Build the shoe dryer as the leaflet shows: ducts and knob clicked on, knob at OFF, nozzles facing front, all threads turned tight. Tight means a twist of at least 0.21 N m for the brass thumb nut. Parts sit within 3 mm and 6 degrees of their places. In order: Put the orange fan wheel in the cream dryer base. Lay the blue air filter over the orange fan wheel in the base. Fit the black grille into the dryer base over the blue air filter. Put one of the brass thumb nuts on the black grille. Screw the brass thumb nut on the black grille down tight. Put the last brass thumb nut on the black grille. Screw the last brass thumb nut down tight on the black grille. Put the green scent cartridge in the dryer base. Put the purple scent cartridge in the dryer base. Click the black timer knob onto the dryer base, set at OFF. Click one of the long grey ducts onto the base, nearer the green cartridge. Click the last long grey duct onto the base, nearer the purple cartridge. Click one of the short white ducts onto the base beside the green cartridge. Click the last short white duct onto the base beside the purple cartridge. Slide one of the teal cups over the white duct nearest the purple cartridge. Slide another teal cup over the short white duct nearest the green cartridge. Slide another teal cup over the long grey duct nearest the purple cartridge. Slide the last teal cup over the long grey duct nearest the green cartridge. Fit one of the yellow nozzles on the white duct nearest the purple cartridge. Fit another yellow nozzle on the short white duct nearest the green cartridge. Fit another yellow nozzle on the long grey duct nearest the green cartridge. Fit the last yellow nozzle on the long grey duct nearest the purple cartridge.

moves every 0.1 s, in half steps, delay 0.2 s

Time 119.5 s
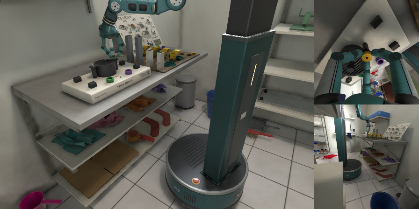C530 R445567497509600497593490465028t500478652i520512652m481511652e522505495

Rt500497501i502501501
hold
hold
R496490502495490488500
R495480504492480479500
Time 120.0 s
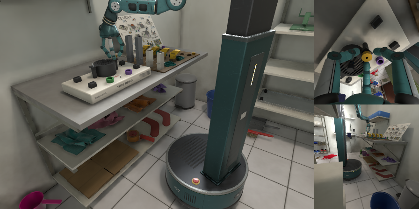C530 R445567497509600497593490465040t500472653i525514652m475514652e522505495

R496484502494484483500
hold
hold
R502498501
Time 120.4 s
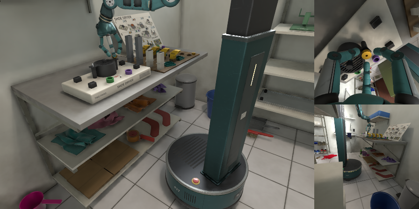C530 R444565497520598495594480474040t500472653i525514653m475514653e516501496

hold
hold
R500506500t500506500i495497500m505497500
R500512500t500511500i490494500m510494500
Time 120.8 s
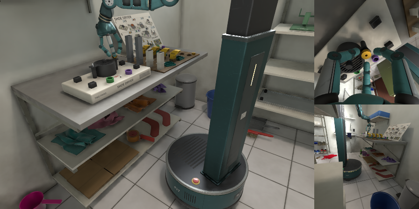C530 R445564497520598495594479474040t500472653i525514653m475514653e515501496

R500512500t500504499i495497498m505497498
Rt500501500i498499500m501499500
Rt500501500i499500500m501499500
R500500500499508502500t500507498i491495497m509495497
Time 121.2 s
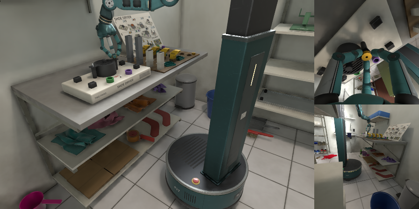C530 R444566497520598495594479474025t500479652i518510653m481511653e515501496

R502500501500550500500t500513495i484491492m516491492
R501500503500594500500t500515493i481489489m519489489
R501500503500616500500
R502500501500620500500
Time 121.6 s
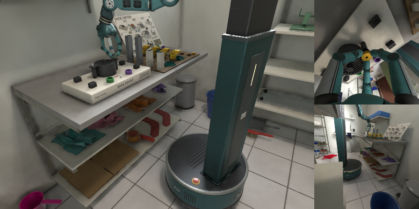C530 R445566497519598492589479460022t500481652i516510652m483510652e515501496

R502500501500620500500
R501500498500620500500
R501500498501620498500
R501500498499620497500
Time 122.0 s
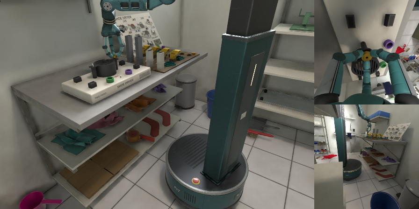C530 R445567497505598480528479406021t500482651i516509652m483510652e512498495

R499500497498618499500
R498498499500620500500
R498498499498620499500
R497500498498620499500
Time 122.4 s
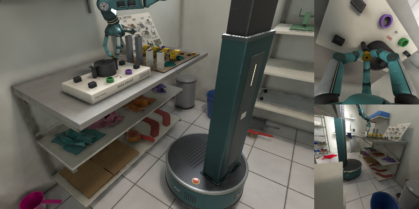C530 R445567497488598483445479419021t500482652i516509652m483510652e508494495

R497500498498620499500
R496498500497620501500
R496498500497620501500
R495500501497622501500
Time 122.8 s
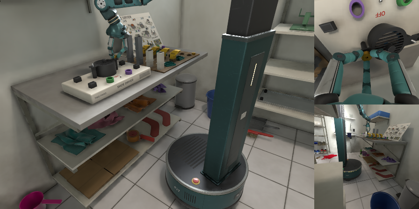C530 R445567497479598499403479491021t500482652i516509652m483510652e504492496

R495500501499622502500
R495500501499620502500
R495500504499620502500
R495500504499620502500
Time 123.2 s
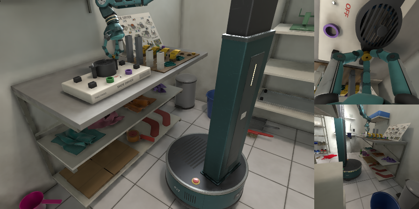C530 R445567496486598516432479570021t500482652i516509652m483510652e506493498

R497500505498622503500
R497500505498622503500
R497500505499620502500
R499500506501620503500
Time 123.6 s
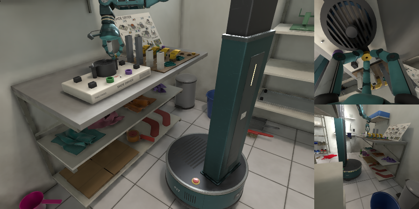C530 R445567496501598522500478598021t500482652i516509652m483510652e510497499

R500500504501620503500
R500500504501612503500i483491491
R501500503501570503500
R499498502502526501500
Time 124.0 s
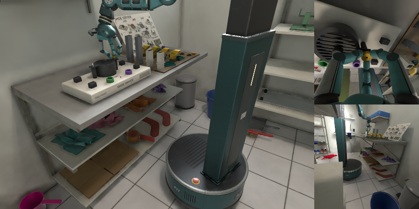C530 R444567497518598511582479553021t500482652i516509652m483510652e514500498

hold
R500500500500500500500
hold
Rt500513494i482491491
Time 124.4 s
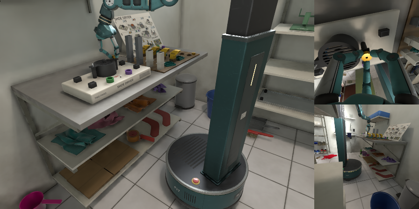C530 R444567497520598505595479525021t500482652i516509652m483510652e515501497

Rt500510495i487493493m514492492
R500498500t500503499i495498498m505497498
Rt500499500i501500500m499500500
R500496500t500499500
R500496500500492500500t500498500i501501500m499501500
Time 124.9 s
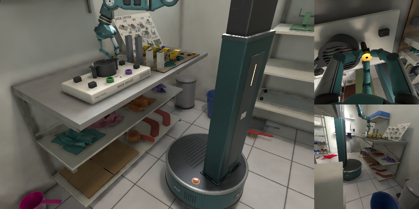C530 R444567497520598505595479525023t500481652i517510652m482510652e515501497

R501492498500452500500t500498500i502501500m499501500
R502488497500406500500t500494500i505503500m495503500
R502492497500384500500t500494500i505503500
R501498498500380500500m497502500
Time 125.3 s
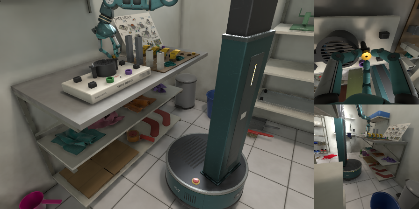C530 R445565497518598510586479546028t500478652i519511652m480511652e515501497

R503500499500380500500i502501500
R503500499500380500500
R502498501500382500500i501501500
R502500501500382500500
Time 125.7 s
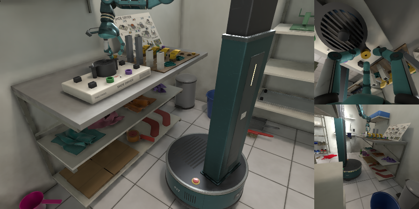C530 R445565497503598521518479596038t500473652i523513652m476514652e512498498

R502500501501380498500
R502500501501380498500
R501498503501382498500
R501500503501380498500
